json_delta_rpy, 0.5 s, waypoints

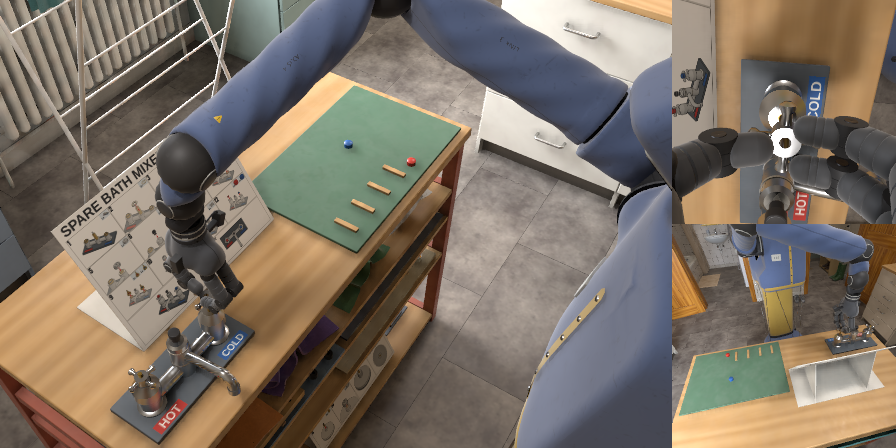R 762 138 146, 0 0 -100, -100 7 0, 12, tips 0 -19 159, 15 16 161, -15 15 160. Base. Camera 175 694 1192, 33 -58 -74, -88 -48 -1

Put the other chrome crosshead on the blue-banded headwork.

{"arm": {"position": {"x": 2.2, "y": -1.2, "z": -4.6}, "rotation": {"roll": -1.3, "pitch": -0.7, "yaw": 0.0}, "grip": 0.00, "thumb": {"thumb_x": 0.0, "thumb_y": 7.0, "thumb_z": -4.1}, "index": {"index_x": 0.0, "index_y": -6.8, "index_z": -3.2}, "middle": {"middle_x": 0.0, "middle_y": -4.9, "middle_z": -2.8}}}
